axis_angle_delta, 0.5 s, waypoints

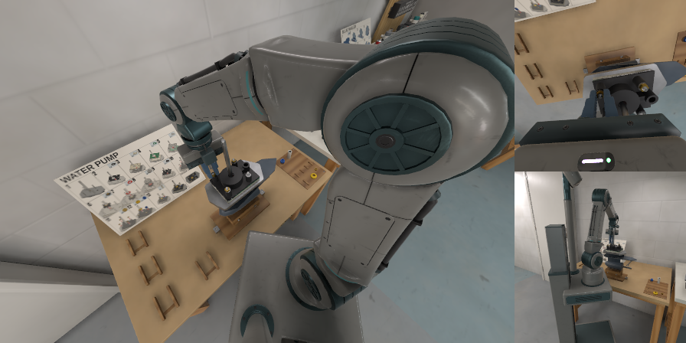R 269 342 310, -7 -7 -100, 71 -70 0, 12. Base. Head 9 55. Camera -5 161 739, 57 9 -82, 15 -99 0

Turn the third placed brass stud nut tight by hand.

position: -0.1 0.0 0.0; rotation: 0.00 0.00 1.00 64.6; gripper: 2.7
base: 0.0 0.0 0.0
